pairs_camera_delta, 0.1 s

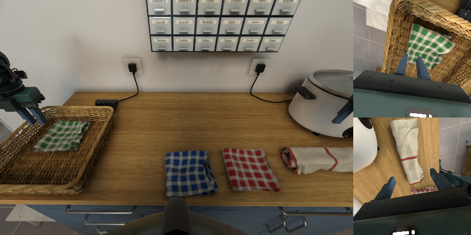R 479 41 406, -1 74 67, -1 67 -74, 91. L -483 11 519, -1 74 67, 99 -6 8, 24. Base. Head 0 42. Camera 1358, 0 -74 -67

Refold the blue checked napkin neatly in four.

R: position x=+0 y=+0 z=+0 | L: position x=+18 y=-11 z=-20 rotation rx=-0.2 ry=+0.1 rz=-0.1 | base forward=+0 left=+0 turn_left=+0.0
